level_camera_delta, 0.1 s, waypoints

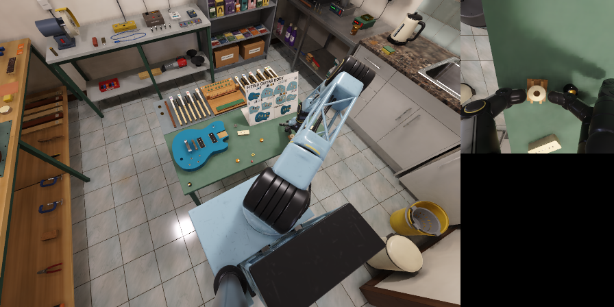R 454 1103 768, 0 100 0, -37 0 93, 37, tips 0 -31 158, 30 122 159, 0 29 160, -30 125 157. Camera 1118, 0 87 49, 100 0 0

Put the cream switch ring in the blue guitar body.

R500500501500500500495t500503500i500502498m500496500r500501500
